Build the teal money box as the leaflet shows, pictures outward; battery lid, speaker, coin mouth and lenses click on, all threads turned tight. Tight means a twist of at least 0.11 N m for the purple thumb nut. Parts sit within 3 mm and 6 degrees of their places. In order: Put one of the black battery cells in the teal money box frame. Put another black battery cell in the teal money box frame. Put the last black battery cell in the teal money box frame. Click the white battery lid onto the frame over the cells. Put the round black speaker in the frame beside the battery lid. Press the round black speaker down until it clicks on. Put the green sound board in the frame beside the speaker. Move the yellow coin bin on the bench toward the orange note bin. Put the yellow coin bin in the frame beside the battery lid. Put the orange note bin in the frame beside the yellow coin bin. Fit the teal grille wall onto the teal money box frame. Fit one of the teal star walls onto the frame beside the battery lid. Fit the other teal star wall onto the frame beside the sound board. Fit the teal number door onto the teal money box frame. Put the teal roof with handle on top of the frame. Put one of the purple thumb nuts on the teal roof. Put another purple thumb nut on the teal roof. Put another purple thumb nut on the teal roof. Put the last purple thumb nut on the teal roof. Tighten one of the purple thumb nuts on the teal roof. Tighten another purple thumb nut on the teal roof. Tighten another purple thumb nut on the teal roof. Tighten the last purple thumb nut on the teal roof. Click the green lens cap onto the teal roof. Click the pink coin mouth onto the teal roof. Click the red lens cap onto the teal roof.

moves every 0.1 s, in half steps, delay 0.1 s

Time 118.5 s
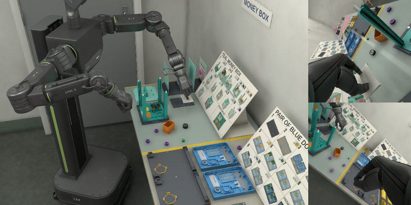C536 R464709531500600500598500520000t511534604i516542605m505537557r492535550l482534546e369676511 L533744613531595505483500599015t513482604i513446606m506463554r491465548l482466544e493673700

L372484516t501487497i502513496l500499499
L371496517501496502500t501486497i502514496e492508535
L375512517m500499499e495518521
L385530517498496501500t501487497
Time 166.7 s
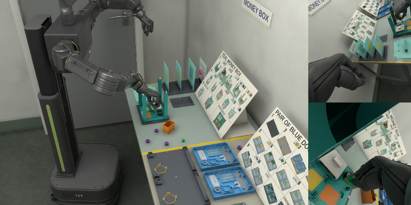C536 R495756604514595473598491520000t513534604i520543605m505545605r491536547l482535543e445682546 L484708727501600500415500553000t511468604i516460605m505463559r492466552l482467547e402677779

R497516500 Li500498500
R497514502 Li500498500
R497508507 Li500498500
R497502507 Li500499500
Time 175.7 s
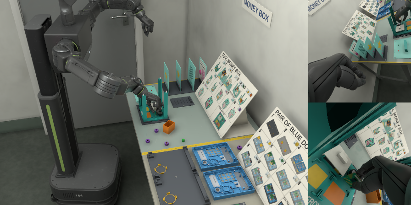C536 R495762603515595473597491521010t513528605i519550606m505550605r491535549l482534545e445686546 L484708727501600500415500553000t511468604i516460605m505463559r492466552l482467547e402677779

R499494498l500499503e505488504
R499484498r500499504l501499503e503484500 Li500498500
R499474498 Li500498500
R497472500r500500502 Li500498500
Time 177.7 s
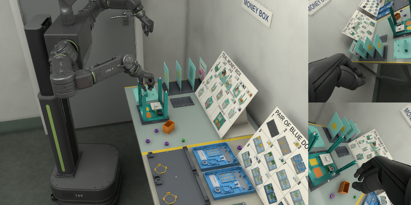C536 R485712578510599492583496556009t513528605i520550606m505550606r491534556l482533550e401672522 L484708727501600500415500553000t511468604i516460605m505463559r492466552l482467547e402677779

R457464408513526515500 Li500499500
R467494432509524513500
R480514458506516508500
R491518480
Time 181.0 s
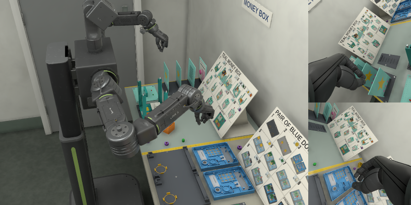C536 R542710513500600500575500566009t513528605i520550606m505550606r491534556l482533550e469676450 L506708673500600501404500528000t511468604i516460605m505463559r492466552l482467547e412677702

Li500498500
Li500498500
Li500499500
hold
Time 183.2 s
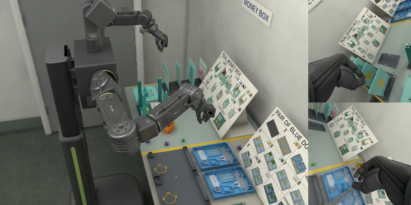C536 R547709515502600497575500567014t513526605i520553606m505553605r491534556l482533550e476673452 L505708673501600501404500528000t511468604i516460605m505463559r492466552l482467547e413677702

R618502550477488477500t500486500i500514500m500514500 Li500498500
R623500551477488474500e601456568 Li500498500
R624500552477488474500e597460576 Li500498500
R626500551479488473500i500501499e596468584 Li500498500
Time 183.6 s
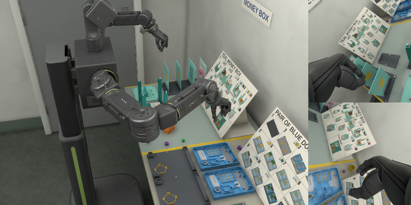C536 R567710523514598485570501571045t512511605i520568606m505568606r491534556l482533550e493666463 L506708674501600501404500528000t511468604i516460605m505463559r492466552l482467547e413677702

R626502551479488473500e588478587 Li500498500
R626504551479488473500e585488594 Li500498500
R626510551479488473500e579496599 Li500499500
R623518551481490472500
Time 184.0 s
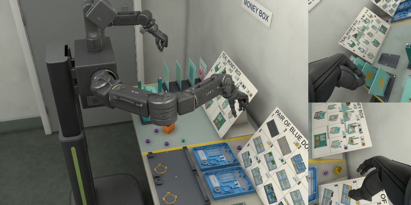C536 R589711531528592475565501576046t512510605i520569605m505569606r491534556l482533550e507663478 L505708674501600501404500528000t511468604i516460605m505463559r492466552l482467547e413677702

R615540546482490474500
R602564541484490477500
R578592531487492482500 Li500498500
R555614520492494486500 Li500498500
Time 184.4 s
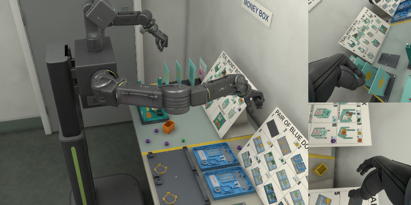C536 R608718538541585468561501580046t512510605i520569605m505569606r491534556l482533550e517668493 L505708674501600501404500528000t511468604i516460605m505463559r492466552l482467547e412677702

R530630508496498491500e524568552 Li500498500
R514636502e515570543 Li500498500
R502636499e509568538 Li500498500
R497630500 Li500498500
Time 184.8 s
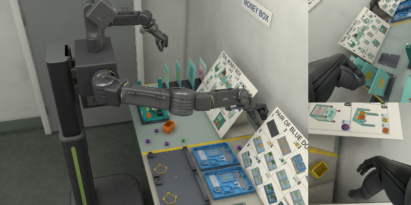C536 R614739540545582466560500580046t512510605i520569605m505569606r491534556l482533550e521680501 L505708674501600501404500528000t511468604i516460605m505463559r492466552l482467547e412677702

R496610498 Li500498500
R496584498 Li500498500
R496550498 Li500498500
Li500499500
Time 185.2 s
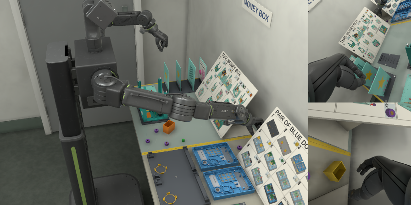C536 R614757540546582466560500580046t512510605i520569605m505569606r491534556l482533550e521689506 L506708674501600501404500528000t511468604i516460605m505463559r492466552l482467547e412677702

hold
R497500500
hold
Li500498500
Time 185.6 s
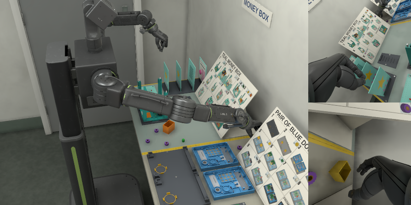C536 R614758540546582466559500580046t512510605i520569605m505569606r491534556l482533550e521690506 L505708674501600501404500528000t511468604i516460605m505463559r492466552l482467547e412677702

Li500498500
Li500498500
Li500498500
Li500498500
Li500498500
Li500498500
Li500498500
Li500498500
Li500499500
hold
hold
hold
Li500498500
Li500498500
Li500498500
Li500498500
Li500498500
Li500498500
Li500498500
Li500498500
Li500498500
Li500498500
Li500499500
hold
hold
hold
Li500498500
Li500498500
Li500498500
Li500498500
Li500498500
Li500498500
Li500498500
Li500498500
Li500498500
Li500498500
Li500499500
hold
hold
hold
Li500498500
Li500498500
Li500498500
Li500498500
Li500498500
Li500498500
Li500498500
Li500498500
Li500498500
Li500498500
Li500499500
hold
hold
hold
Li500498500
Li500498500
Li500498500
Li500498500
Li500498500
Li500498500
Li500498500
Li500498500
Li500498500
Li500498500
Li500498500
Li500499500
hold
hold
hold
Li500498500
Li500498500
Li500498500
Li500498500
Li500498500
Li500498500
Li500498500
Li500498500
Li500498500
Li500498500
Li500498500
Li500498500
Li500499500
hold
hold
hold
Li500498500
Li500498500
Li500498500
Li500498500
Li500498500
Li500498500
Li500498500
Li500498500
Li500498500
Li500498500
Li500498500
Li500499500
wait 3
Li500498500
Li500498500
Li500498500
Li500498500
Li500498500
Li500498500
Li500498500
Li500498500
R496498505500496500500t500497500i500503501m500503500 Li500498500
R497496517500490500500 Li500498500
R497494519500488500500i500502500 Li500498500
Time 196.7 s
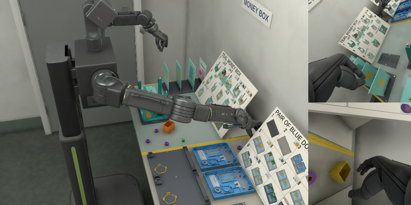C536 R614758541547582467558500582050t512508605i520571606m505571606r491534556l482533550e521690507 L505708674501600501404500528000t511467604i516460605m505463559r492466552l482467547e412677702

Li500498500
Li500498500
Li500499500
hold
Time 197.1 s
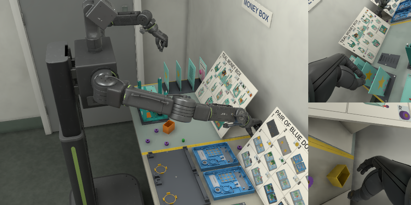C536 R615758543548582469555500584052t512507605i520571605m506572606r491534556l482533550e521690507 L505708674501600501404500528000t511468604i516460605m505463559r492466552l482467547e412677702

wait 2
Li500498500
R494498499 Li500498500
Li500498500
R494498499 Li500498500
Li500498500
Li500498500
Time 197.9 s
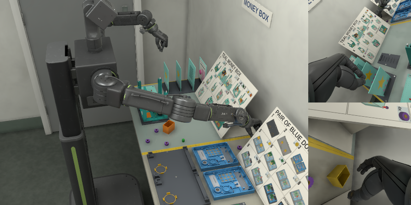C536 R614758543548582469555500584052t512507605i520571605m506572606r491534556l482533550e521690507 L505708674501600501404500528000t511467604i516460605m505463559r492466552l482467547e412677702

Li500498500
Li500498500
Li500498500
Li500498500
Li500498500
Li500498500
R491506501 Li500499500
R483518507
R480530509
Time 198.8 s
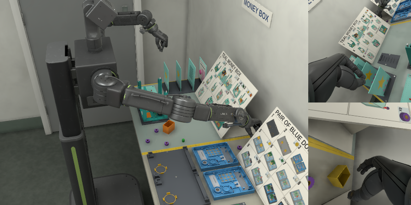C536 R613759543548582468555500584052t512507605i520571605m506572606r491534556l482533550e521690507 L505708674501600501404500528000t511467604i516460605m505463559r492466552l482467547e412677702

R481534511500500497500
R486534508 Li500498500
R491532501 Li500498500
R494526499500500500500 Li500498500
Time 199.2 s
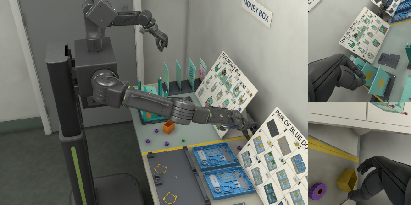C536 R611765545549582469555500584052t512507605i520571605m506572606r491534556l482533550e520693507 L505708674501600501404500528000t511467604i516460605m505463559r492466552l482467547e412677702

Li500498500
Li500498500
Li500498500
Li500498500
Rt500503500i500495500m500495500 Li500498500
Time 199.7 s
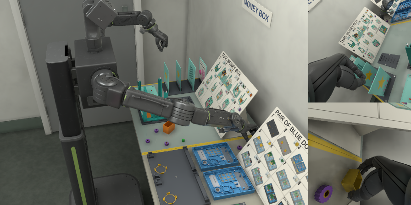C536 R611767545548582469555500584052t512507605i520571605m506572606r491534556l482533550e520695508 L505708674501600501404500528000t511467604i516460605m505463559r492466552l482467547e412677702

Li500498500
Ri500495500m500495500 Li500498500
Rt500503499i500495500m500495499 Li500498500
Rt500503500i500495500m500494500 Li500498500
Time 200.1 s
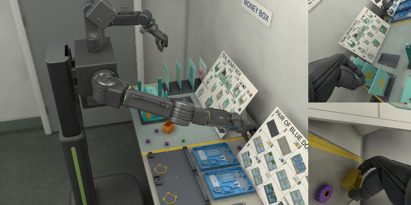C536 R611767545548582468555500584043t513510605i520566605m505566605r491534556l482533550e520695508 L505708674501600501404500528000t511467604i516460605m505463559r492466552l482467547e412677702

Rt500503500i500495500 Li500498500
Rt500499500i500495500m500495500 Li500498500
Rt500504500i500499500m500499500 Li500499500
Rt501511499i500497500m500497499r500500498l500500499
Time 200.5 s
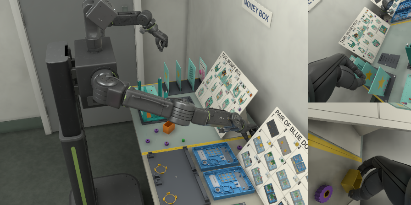C536 R611767545548582468555500584040t512509605i520561605m505562606r491534556l482533550e520695508 L505708674501600501404500528000t511467604i516460605m505463559r492466552l482467547e412677702

Rt501518497i499496499m500496498l501500498
Rt501517497i499494499m500494498r500500497
Rt501517497i499491498m499491497l501501498 Li500498500
Ri499490498r500500498l501500498 Li500498500
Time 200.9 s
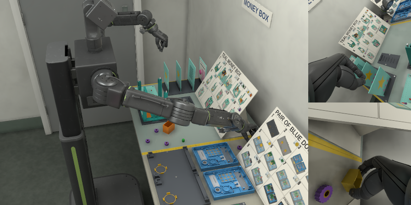C536 R611767545548582468555500584037t513513604i520563606m506563605r491534553l482533548e520695508 L505708674501600501404500528000t511467604i516460605m505463559r492466552l482467547e412677702

Rr500500498 Li500498500
Rr500500498l500500498 Li500498500
Li500498500
Rm500491498r500500498l500500498 Li500498500
Li500498500
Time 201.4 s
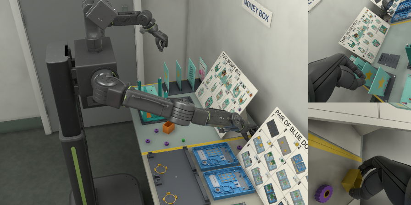C536 R611767545548582468555500584037t513513604i520563605m505562605r491534550l482533545e520695508 L505708674501600501404500528000t511467604i516460605m505463559r492466552l482467547e412677702

Rr500501498l500501498 Li500498500
Li500498500
Li500498500
Li500498500
Rt500516497r500501499l500501499 Li500498500
Li500498500
Li500499500
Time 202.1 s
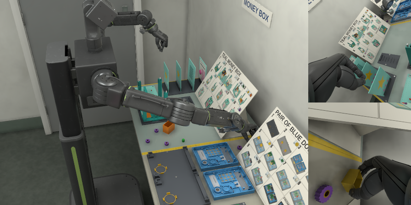C536 R611767545548582468555500584037t513513604i520562605m505562605r492535548l482535543e520695508 L505708674501600501404500528000t511467604i516460605m505463559r492466552l482467547e412677702

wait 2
Li500498500
Li500498500
Li500498500
Li500498500
Li500498500
Li500498500
Li500498500
Li500498500
Li500498500
Li500498500
Li500498500
Li500498500
R497492500 Li500498500
R497472500 Li500499500
R490448497e502462474
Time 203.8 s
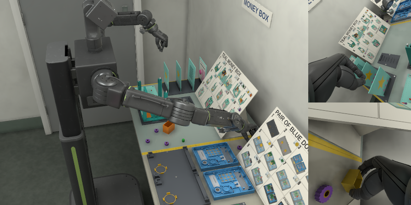C536 R611766545548582468555500584037t512512604i520562605m505562605r492535548l482535543e520694508 L505708674501600501404500528000t511467604i516460605m505463559r492466552l482467547e412677702

R473424489502502503500
R447416481505504507500
R418422470507506510500 Li500498500
R393434462508506511500 Li500498500
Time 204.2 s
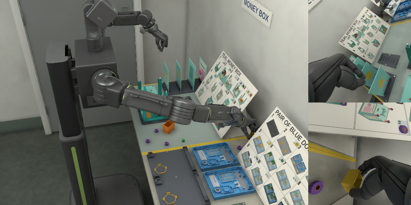C536 R607755543546583469556500583037t512512604i520562605m505562605r492535548l482535543e518685496 L505708674501600500404500528000t511467604i516460605m505463559r492466552l482467547e412677702

R379444455509506513500 Li500498500
R373450455510508515500e437464393 Li500498500
R373452455511508516500 Li500498500
R373454455511508516500 Li500498500
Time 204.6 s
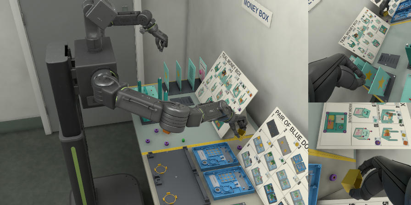C536 R587745537540587472559499581037t512512604i520562605m505562605r492535548l482535543e508679477 L505708674501600501404500528000t511467604i516460605m505463559r492466552l482467547e412676702

R373450455513508518500 Li500498500
R376446452513510518500 Li500498500
R380438450515510521500 Li500498500
R386430448516512523500 Li500498500
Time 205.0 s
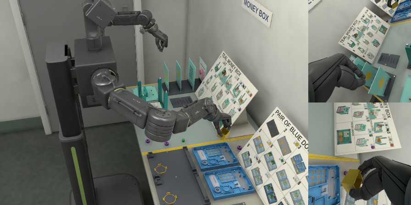C536 R567737529530592476563499577037t512512604i520562605m505562605r492535548l482535543e494676462 L505708674500600501404500528000t511467604i516460605m505463559r492466552l482467547e412676702

R395420447520514525500 Li500498500
R405412444522516528500 Li500498500
R421404446526516530500 Li500498500
R435402448528516529500 Li500498500
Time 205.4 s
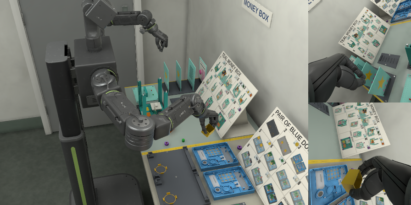C536 R549724521516598485570499572037t512512604i520562605m505562605r492535548l482535543e477675452 L505708674501600501404500528000t511467604i516460605m505463559r492466552l482467547e413676702

R453412457526514526500 Li500499500
R470430467521510520500
R485458481512506514500
R493480490 Li500498500
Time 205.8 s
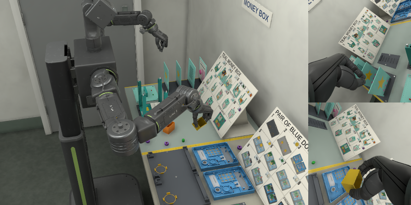C536 R542711514502600498575500566037t512512604i520562605m505562605r492535548l482535543e469676450 L505708673501600501404500528000t511467604i516460605m505463559r492466552l482467547e413676702

R498492497 Li500498500
Li500498500
Rt502517497r500501499 Li500498500
Li500498500
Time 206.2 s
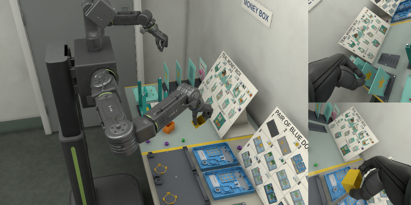C536 R541709514500600500575501566037t512512604i520562605m505562605r492535548l482535543e469675450 L506708674501600501404500528000t511467604i516460605m505463559r492466552l482467547e413676702

Li500498500
Li500498500
R500500500 Li500498500
Li500498500
R500500500 Li500498500
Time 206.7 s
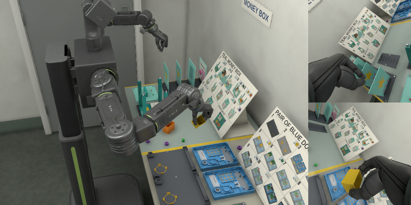C536 R541709514500600500575501566037t513512604i520562605m505562605r492536547l482535543e469675450 L505708673501600501404500528000t511467604i516460605m505463559r492466552l482467547e413676702

Li500498500
Li500498500
Li500498500
Li500498500
Li500499500
R497496500 L497496500
R497484500e500492500 L497484500e503492500
R497466500e500474500 L497466500i500498500e503474500
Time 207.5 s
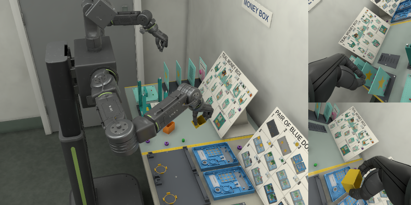C536 R542709514500600500575501566037t513512604i520562605m505562605r492536547l482535543e469675450 L505708673501600501404500528000t511467604i516460605m505463559r492466552l482467547e413676702

R497448500e503458500 L499450498i500498500e503456500
R497438500e503448500 L497438500i500498500e503446500
R497438500e503446500 L497438500i500498500e503446500
R499444498e501448502 L497444500i500498500e503448500
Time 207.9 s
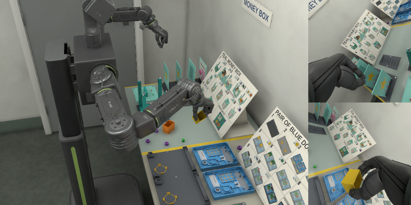C536 R541701514500600500575501566037t513512604i520562605m505562605r492536547l482535543e469668450 L505700673501600501404500528000t511467604i516460605m505463559r492466552l482467547e413668702

R500458500e500450500 L500458500i500498500e500450500
Li500498500
Li500498500
R497498500 Li500498500
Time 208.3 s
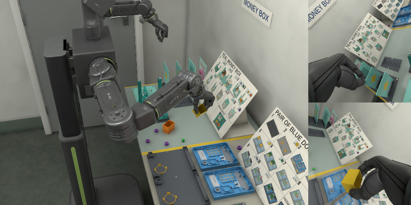C536 R542695514500600500575501566037t513512604i520562605m505562605r492536547l482535543e469661450 L506694674501600501404500528000t511467604i516460605m505463559r492466552l482467547e413662702

Li500498500
Li500498500
Rt500517497 Li500498500
Li500498500
L497498500i500498500
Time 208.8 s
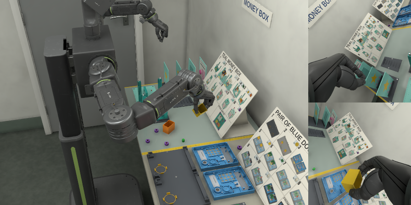C536 R542694514500600500575501566037t512512604i520562605m505562605r492536547l482535543e469661450 L506693674501600501404500528000t511467604i516460605m505463559r492466552l482467547e413662702

Li500499500
hold
B493505499
Li500498500 B482515498
Li500498500 B471525497
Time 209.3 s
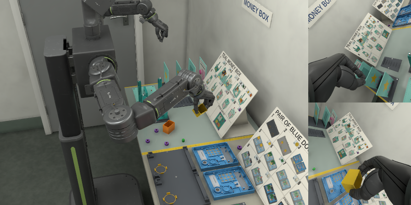C536 R541695514499600500575501566037t512512604i520562605m505562605r492536547l482535543e465661451 L505694674500600501404500529000t511467604i516460605m505463559r492466552l482467547e409662704

Li500498500 B466529496
Li500498500 B467528496
Li500498500 B474521497
Li500498500 B487510498
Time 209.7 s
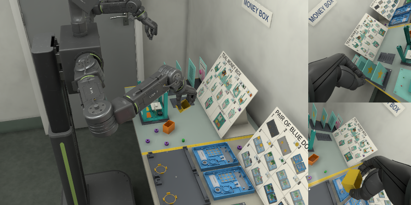C536 R521693523500600499576500565037t512512604i520562605m505562605r492536547l482535543e448661459 L487693683501600500404501529000t511467604i516460605m505463559r492466552l482467547e395662713

Li500498500
Li500498500
Li500498500
Li500498500
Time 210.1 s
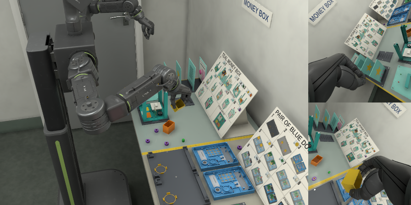C536 R522695522499600500576501564037t512512604i520562605m505562605r492536547l482535543e448661460 L488693682500600501405500530000t511467604i516460605m505463559r492466552l482467547e395662713

Li500498500
Li500498500
Li500498500
Li500498500
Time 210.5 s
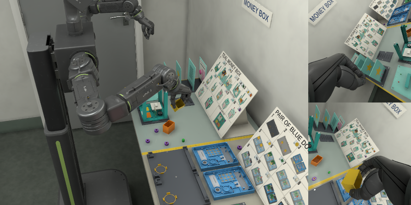C536 R520694523500600499576500565037t512512604i520562605m505562605r492536547l482535543e447661460 L486693683501600501405501530000t511467604i516460605m505463559r492466552l482467547e395662713

Rt502517497m500491497 Li500498500
Li500499500
hold
hold
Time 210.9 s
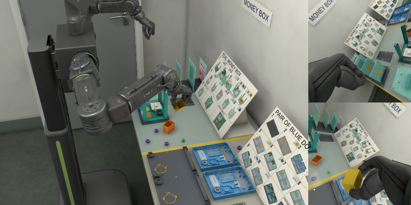C536 R521695522500600500576501565037t512512604i520562605m505562605r492536547l482535543e447661460 L487693683501600501405500530000t511467604i516460605m505463559r492466552l482467547e395662713

hold
Li500498500
Li500498500
Li500498500
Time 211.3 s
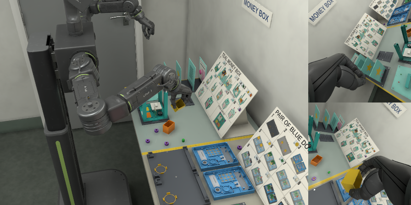C536 R521694522500600500576501565037t513512604i520562605m505562605r492536547l482535543e447661460 L487693683501600501405500530000t511467604i516460605m505463559r492466552l482467547e395662713

Li500498500
Li500498500
Li500498500
Li500498500
Li500498500
Li500498500
Li500498500
Li500498500
R501512512498498497500 Li500498500
R506532530494496495500 Li500498500
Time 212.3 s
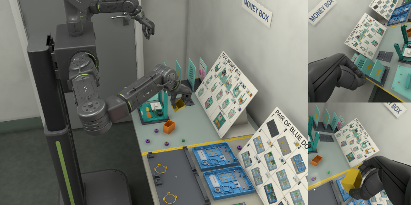C536 R521695523500600499576500565037t513512604i520562605m505562605r492536547l482535543e448661460 L487693683501600501405500530000t511467604i516460605m505463559r492466552l482467547e395662713

R514558551488492489500 Li500498500
R519578569484490484500 Li500498500
R524592583482488481500 Li500498500
R523598589482486481500 Li500498500
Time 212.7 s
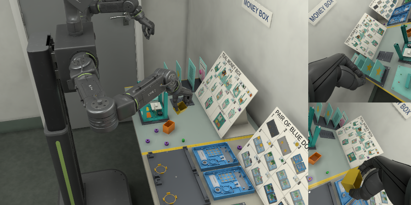C536 R524706532507599491573501568037t513512604i520562605m505562605r492536547l482535543e457661463 L487693683501600501405500530000t511467604i516460605m505463559r492466552l482467547e395662713

R523600592482486478500 Li500499500
R523602592482486478500
R524602593482486478500e600528574
R524602593484486477500e597538583 Li500498500
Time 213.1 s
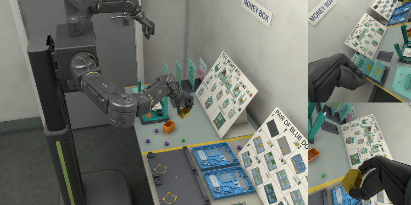C536 R529723547519596481568501574037t513512604i520562605m505562605r492536547l482535543e473664472 L487693683501600501405500530000t511467604i516460605m505463559r492466552l482467547e395662713

R524602593484486477500e590544586 Li500498500
R523604592483486475500 Li500498500
R524602590484486474500 Li500498500
R524604590484488474500t500517497 Li500498500
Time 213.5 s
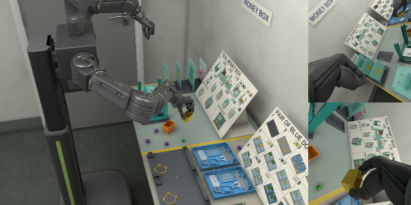C536 R534740562533591474562500579037t513512604i520562605m505562605r492536547l482535543e487672487 L487693683501600501405500530000t511467604i516460605m505463559r492466552l482467547e395662713

R524602590486488476500 Li500498500
R522600587486488476500e538576610 Li500498500
R519586577488488479500 Li500498500
R516570562490490482500 Li500498500
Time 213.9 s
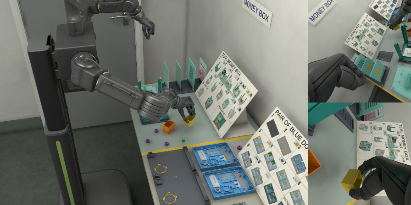C536 R539757576546583469556500583037t512512604i520562605m505562605r492536547l482535543e494685505 L487693683501600501405500530000t511467604i516460605m505463559r492466552l482467547e395662713

R511546541494494487500 Li500498500
R505524521 Li500498500
Li500498500
Li500498500
